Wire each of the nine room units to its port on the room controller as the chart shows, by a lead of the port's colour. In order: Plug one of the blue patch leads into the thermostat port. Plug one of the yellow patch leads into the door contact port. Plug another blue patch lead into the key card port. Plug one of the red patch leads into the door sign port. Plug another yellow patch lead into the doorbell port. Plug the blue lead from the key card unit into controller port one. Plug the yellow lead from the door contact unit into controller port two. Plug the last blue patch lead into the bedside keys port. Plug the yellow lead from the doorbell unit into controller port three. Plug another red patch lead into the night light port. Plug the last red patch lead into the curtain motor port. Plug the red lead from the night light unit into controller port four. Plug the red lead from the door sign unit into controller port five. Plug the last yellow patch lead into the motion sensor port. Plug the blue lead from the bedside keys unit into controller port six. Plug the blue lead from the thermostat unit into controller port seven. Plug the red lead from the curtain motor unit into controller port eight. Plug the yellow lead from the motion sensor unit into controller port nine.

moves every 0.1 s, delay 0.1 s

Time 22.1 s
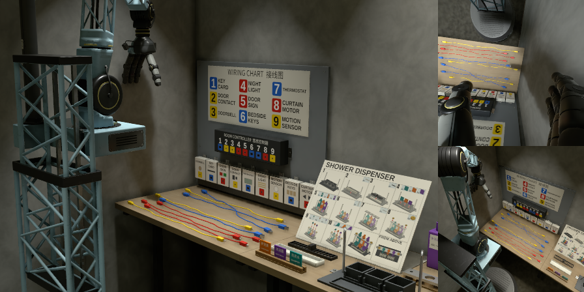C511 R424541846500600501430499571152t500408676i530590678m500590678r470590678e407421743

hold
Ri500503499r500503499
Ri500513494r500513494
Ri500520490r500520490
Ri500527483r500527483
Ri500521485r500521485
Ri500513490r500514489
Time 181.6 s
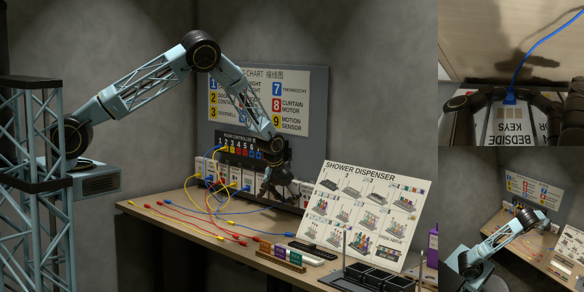C511 R569656792528591531432496573011t500481656i530622659m500515659r470627655e487510720

R506501506r500502498
Ri500501499r500505494
hold
R502500504
R501499503
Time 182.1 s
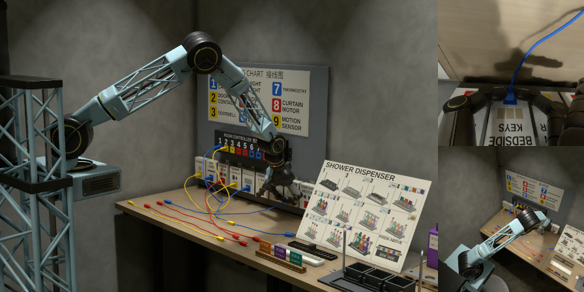C511 R570656792528591532431496572011t500481656i530626655m500515659r470627655e487511719

R501499502
R500499501
hold
Rr500504496
Rr500506494
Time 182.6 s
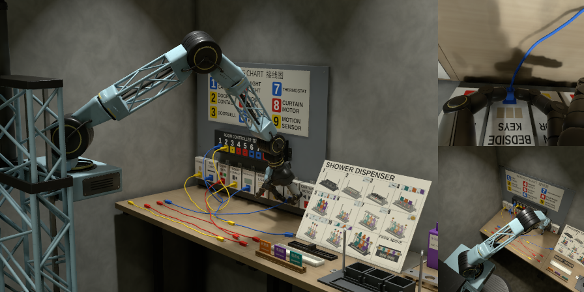C511 R569656792528591532431496572011t500481657i530626656m500515659r470626655e487510719

hold
Rt500505498m500490496r500502498
Rt500502499m500496499r500498502
Rt500499500m500500501
Rm500501500r500498502
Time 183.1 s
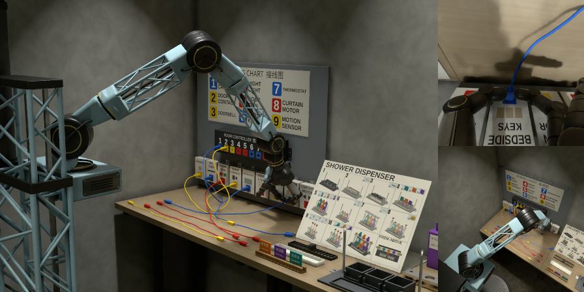C511 R569656792528591531432496573012t500480657i530626656m500516660r470630652e487510720

R501500501
Rt500499499m500501499
Rt500497499m500503499r500495505
Rt500495499m500504499
Rt500496500r500497503
Rt500499500m500501500r500497503
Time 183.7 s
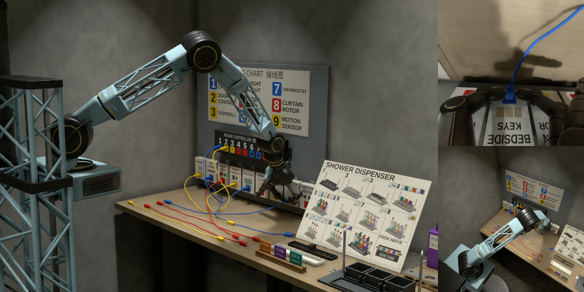C511 R569656792528591531431496573021t500476656i530626656m500520659r470629653e487510720

Rr500496504
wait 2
Rr500495505
Rr500494505
Rr500494506
hold
Rr500496504
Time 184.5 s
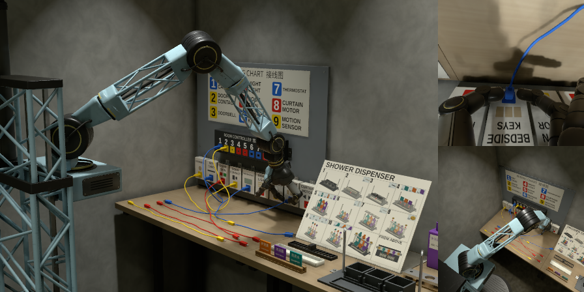C511 R569656792528591532431496572022t500476656i530626656m500520659r470628654e487510719

Rr500494506
R500500499r500493506
R496495495
R490488490499503501500r500493506
R479481486498507502500
R469476485497512504500t500500501m500501501r500502499
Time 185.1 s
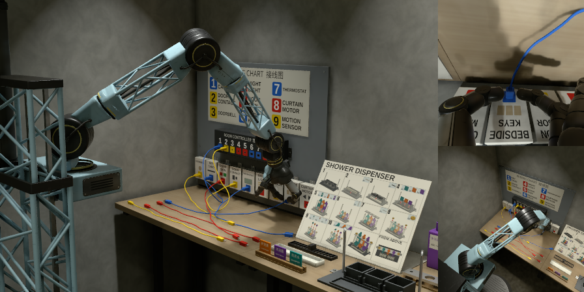C511 R566652789528591531433496574022t500476656i530626656m500520659r470621660e482504719

R464476488496516506500i500499501r500504497e464462529
R463479490495520508500t500500501
R463481492495522509500m500501500
R463482492496522509500
R464484492497522508500
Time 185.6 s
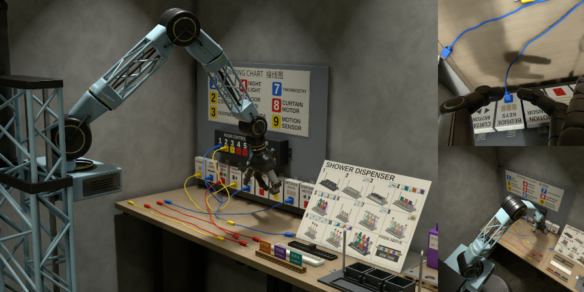C511 R547641783524596516462494592023t500475657i530625657m500522660r470625657e464486734

R465488493498522507500
R467492493498523506500
R469497493499523504500
R473503494500523501500
R475508495500523499500
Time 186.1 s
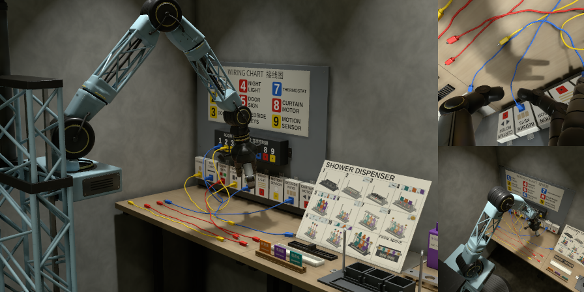C511 R530637779520598507503493600023t500475657i530625657m500522660r470625657e450479744

R478514495499523497500e481501534
R482518496498522495500e482505538
R486519497497520494500e483510542
R489520498497518493500e483514545
R490520498496516493500e481518549
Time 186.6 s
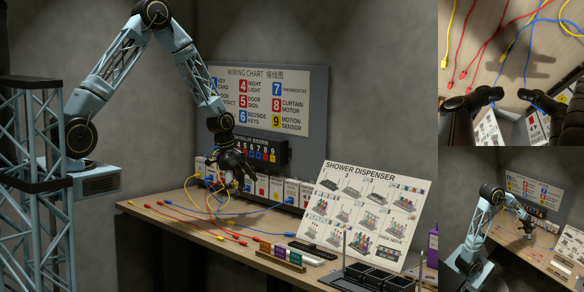C511 R520645777528596496542492591023t500475657i530625657m500522660r470625657e441482763

R490521498496516493500e479522552
R490521498496516493500e478526553
R491522498495515494500
R492523498495514495500
R495523499496509496500
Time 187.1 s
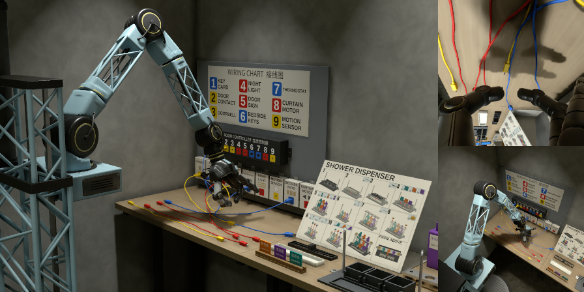C511 R515656775534592481566491575023t500475657i530625657m500522660r470625657e432495788

R497520499498504497500
R499511499
hold
R500500500
hold
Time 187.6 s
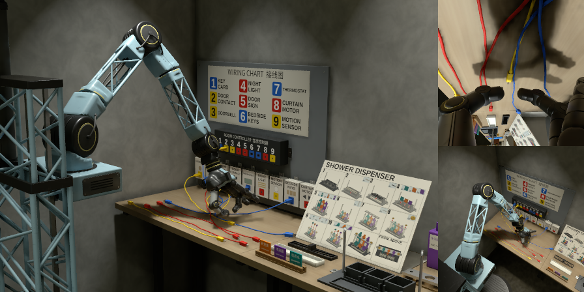C511 R514663775536590477570490571023t500475657i530625657m500522660r470625657e430501795

R500502501
R499508503500501500500
R498515505
R498518504
R498516502
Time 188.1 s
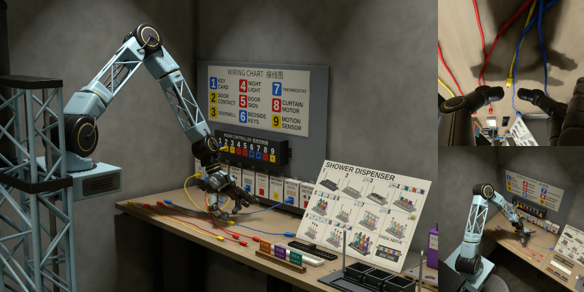C511 R514668776536590476571491570023t500475657i530625657m500522660r470625657e431506798

R499513501
R500511500
R500506500
R500502499
Rt500500501
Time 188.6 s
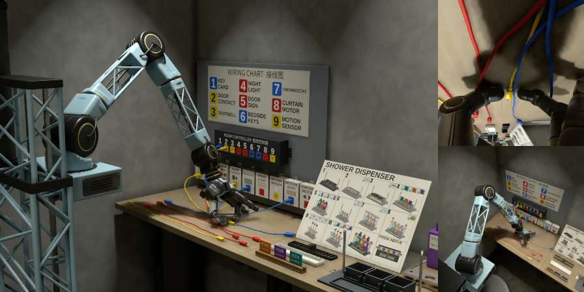C511 R513673777536590476570491570023t500476657i530625657m500522660r470625657e432510800

hold
Rt500501501m500498500
R500501500t500504501m500495500
R500502500t500504501
Rt500504500m500495500
Rt500503500m500495500
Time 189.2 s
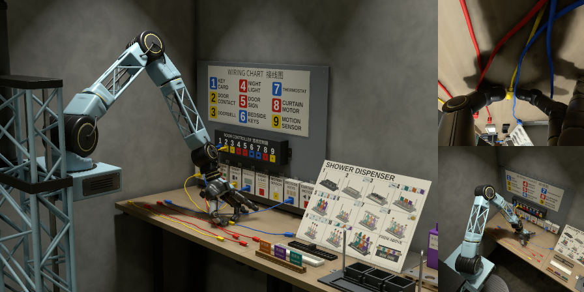C511 R513673776536590476570491570014t500480657i530625657m500517660r470625657e432510800

Rt500503501m500495500
Rt500503501m500495500
Rt500499500i500499501m500497499
R501500500t500503498i500497503m500492496r500497503
R501494500t500509495i500494505m500484490r500494505
R500484500t500515492i500492507m500477484r500492507
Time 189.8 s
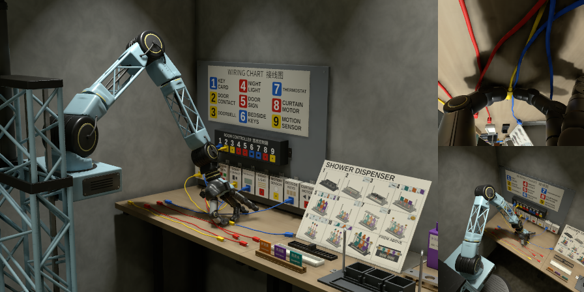C511 R513672777536590476570491570008t500481657i530622660m500512660r470622660e432509800

R500474501501499500500t500512494i500492506m500482489r500492506
R500468502502496501500t500508497i500492506m500487494r500492506
R500464505504491503500t500508496i500492506m500486493r500492506
R500461509506486504500i500492505r500492505e504456453
R501463510506483505500t500510495i500493505m500483490r500493504e507458448
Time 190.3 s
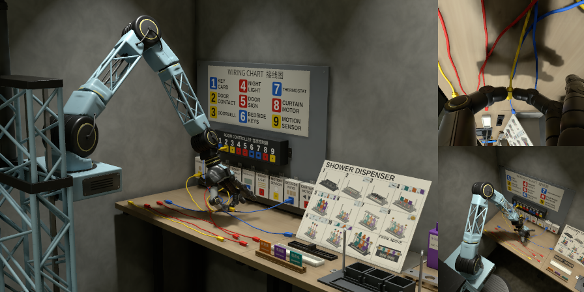C511 R513655779536592486561489578007t500482657i530609669m500512660r470609669e430491785

R501467510506483505500t500512493m500481488e511463445
R501470509506485505500t500515492i500497502m500477485r500494503e513468443
R500471509506485506500t500516491i500501499m500475483r500493504e513473445
R500472510505485506500t500517490m500474482r500493503
R500471513505484506500i500500499r500495502e509481450
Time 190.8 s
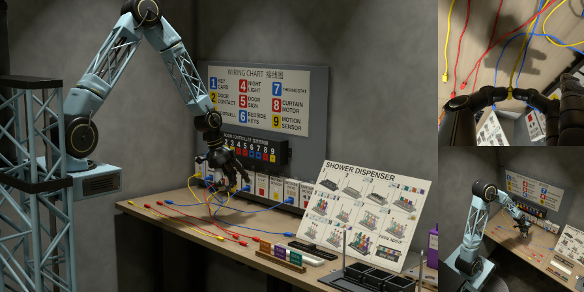C511 R513638785529596504537485592006t500483657i530606671m500512660r470599675e435475758

R499468516506481505500t500516490i500497502r500496501e506483452
R497467521506479505500i500495503r500497501e504486457
R495470526505478504500e505489463
R493475530505478502500
R491480533505477500500
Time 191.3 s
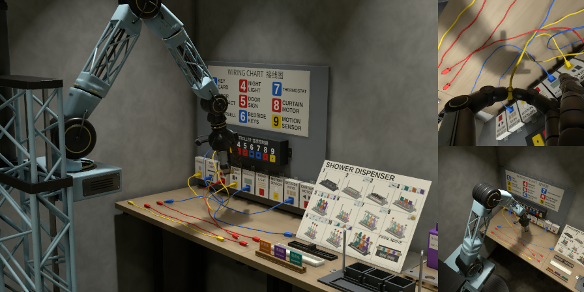C511 R511623796519596520502479598006t500483657i530602674m500512660r470595676e436469739

R489484536505477498500
R487489539506478496500
R485494540507479495500
R485497541508479494500
R485499542508479494500
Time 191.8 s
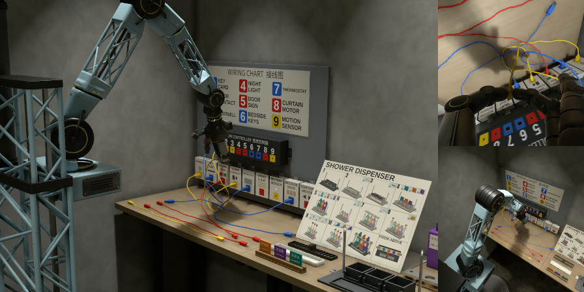C511 R504617817516592536462472588006t500483657i530601674m500512660r470594676e441469733

R484499542508480494500
R486499541509481495500
R488499537509483497500
R495500529507487498500
R502500522504492499500
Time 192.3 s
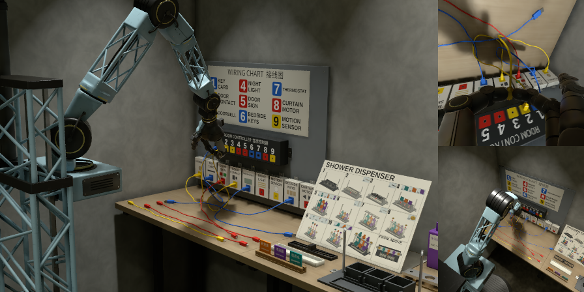C511 R497617837509586551434467568006t500483657i530601674m500512659r470594676e453476728

R505500514503496500500
R503501506502499500500t500515491i500499500m500475483
Rt500512493i500498501m500479487r500499501
Rt500509495i500497501m500484490r500497502
R500500500t500507497i500496502m500487493
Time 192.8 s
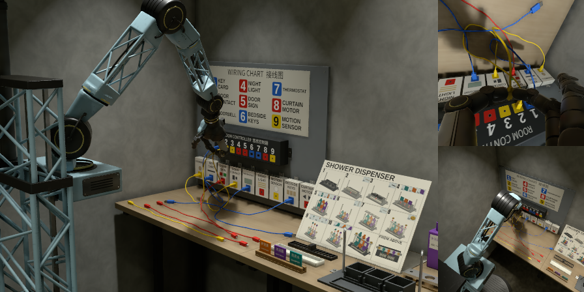C511 R498617841508584553432466565006t500482657i530599675m500512660r470594677e457479728

Ri500497501r500499500
Rt500507496i500515491r500517491
Rr500517491
Ri500516490r500517490
Ri500515488r500516489
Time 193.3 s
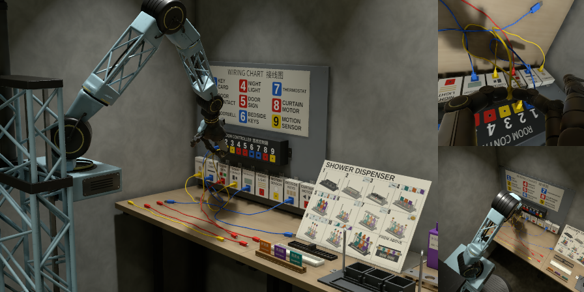C511 R499617840508584553432466565007t500482658i530612667m500512660r470608669e457479728

Ri500514489r500515489
Rr500512491
Rr500507494
hold
hold
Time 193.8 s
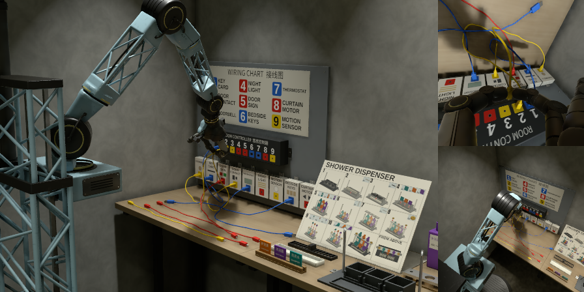C511 R499617840508584553432466565007t500482658i530626655m500512660r470625656e457479728

hold
R506499505499501500500
R512499509
R515499512499502501500
R516499512
R516498512500502500500
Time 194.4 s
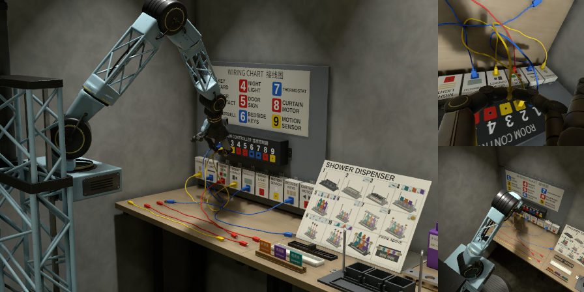C511 R503616844508585552434466567007t500482658i530626655m500512660r470626656e458481732

R515499511500503500500
R511499509
R508500506
R505500504501501499500
R502500503501502498500
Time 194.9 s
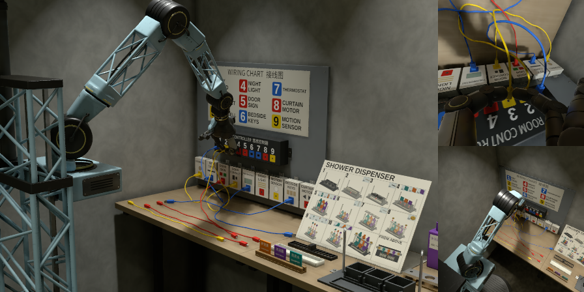C511 R510616849509585552436466568007t500482658i530626655m500512660r470626656e459483736

R501499502499501500500
R502499502498500502500
R503500501499498502500
R503500501500497500500
R503500501501499499500
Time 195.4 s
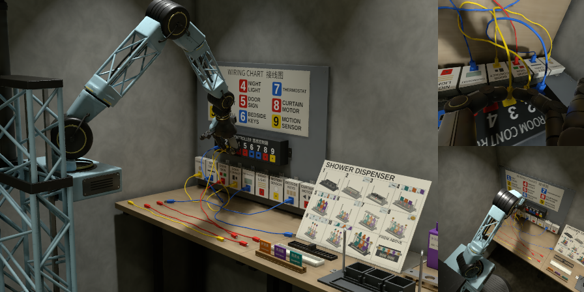C511 R511616850508586551435466568007t500482657i530626655m500512660r470626656e460484737

R503500503
hold
hold
hold
hold
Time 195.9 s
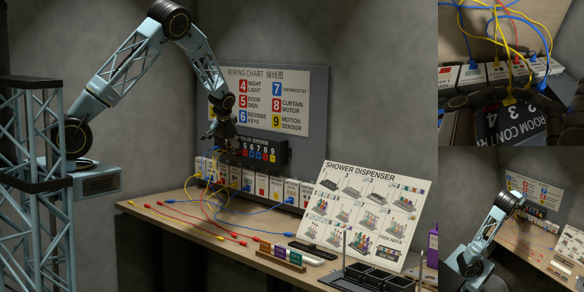C511 R511616850509585552435466568007t500482657i530626655m500512660r470626656e460484737

hold
hold
hold
hold
hold
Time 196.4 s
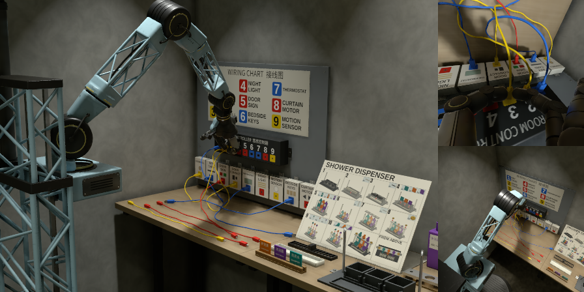C511 R511616850509585552435466568007t500482657i530626655m500512660r470626656e460484737

hold
R501501501
hold
R502501502
R503500503
R503501503
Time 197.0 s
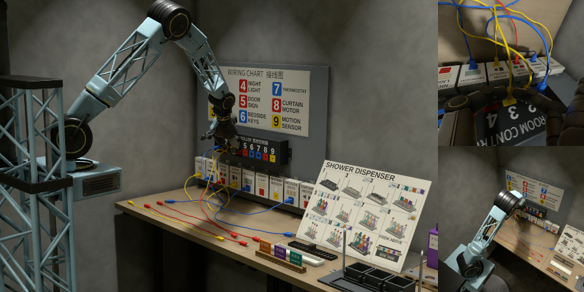C511 R511616851509585552435466568007t500482657i530626655m500512660r470626656e461484737

R504501504
R505501504
R505500504
R506501504
R506502505
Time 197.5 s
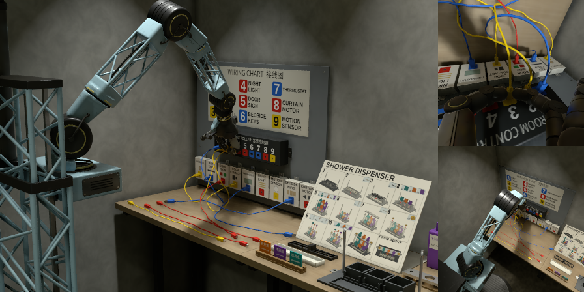C511 R512616851509585552435466568007t500482657i530626655m500512659r470626656e461485737

R506502506500501500500
R505501505
R505500505
hold
R504500503r500499501
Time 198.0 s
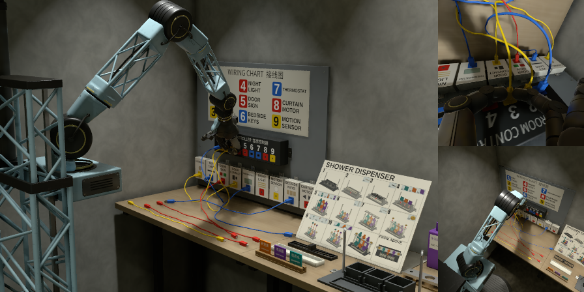C511 R512616852509585552434466567007t500482657i530626655m500512659r470626655e462485737

R503500502
R502499502
R502499501
Re496498506
hold
